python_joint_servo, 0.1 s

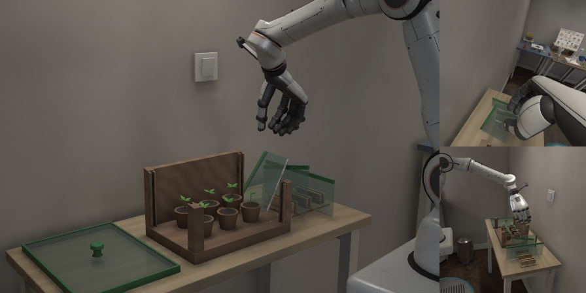R joints 7 17 93 -56 68 97, 693 -184 262, 36 6 -93, -14 -98 -12, 22, tips 21 45 177, 30 88 178, 6 88 178, -18 89 173, -39 92 155. Torso joints 481. Base. Camera -300 971 575, 70 -67 -24, -69 -72 0
arm.servo_j([0.119, 0.302, 1.616, -0.980, 1.191, 1.699])
arm.gripper.move(0.022)
arm.move_thumb(0.021, 0.045, 0.177)
arm.move_index(0.030, 0.088, 0.178)
arm.move_middle(0.006, 0.088, 0.178)
arm.move_ring(-0.018, 0.089, 0.173)
arm.move_little(-0.039, 0.092, 0.155)
torso.move(0.481)
base.move(0.000, 0.000, 0.000)

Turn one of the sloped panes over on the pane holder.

arm.servo_j([0.169, 0.412, 1.476, -0.930, 1.279, 1.563])
